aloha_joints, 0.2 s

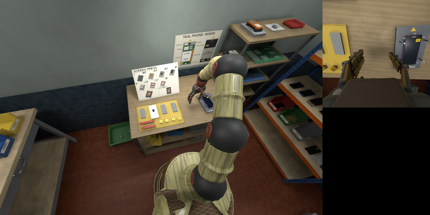R joints 17 34 26 80 0 38 -27, 644 -184 101, 1 0 -100, 18 -98 0, 84. Torso joints 288. Base. Camera 49 181 966, 53 -6 -85, -11 -99 0
[0.293, 0.598, 0.461, 1.403, 0.000, 0.669, -0.478, 0.64, 0.288, 0.000, 0.000, 0.000]

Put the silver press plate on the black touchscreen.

[0.207, 0.558, 0.483, 1.452, 0.005, 0.641, -0.387, 0.64, 0.288, 0.000, 0.000, 0.000]
